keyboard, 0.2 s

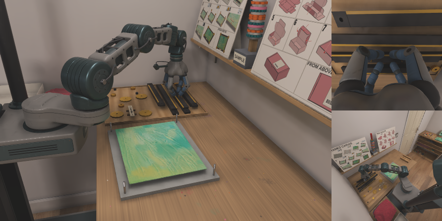R 52 480 1198, 1 100 0, 52 -1 86, 29, tips 0 -22 155, 22 0 155, 0 26 155, -26 0 155. Base. Camera 520, 0 44 90, 100 -1 0

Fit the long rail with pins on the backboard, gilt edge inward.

> r23 x15 ring 0 0 1
